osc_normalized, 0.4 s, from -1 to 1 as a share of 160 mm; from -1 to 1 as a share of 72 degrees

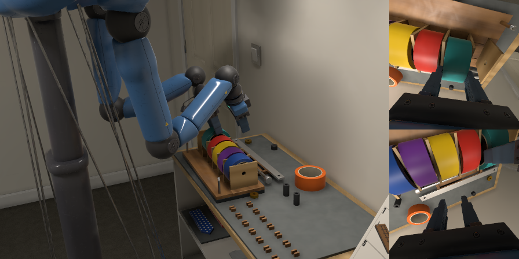R 487 8 208, 35 27 -90, 2 95 30, 32. L 440 154 155, 29 -3 -96, 2 100 -2, 48. Base. Camera -152 -1403 814, 29 88 -37, 94 -33 -7

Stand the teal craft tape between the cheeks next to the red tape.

[0.000, 0.000, 0.000, 0.000, 0.000, 0.000, 0.32, 0.002, 0.002, -0.088, 0.000, 0.000, 0.000, 0.20, 0.000, 0.000, 0.000]
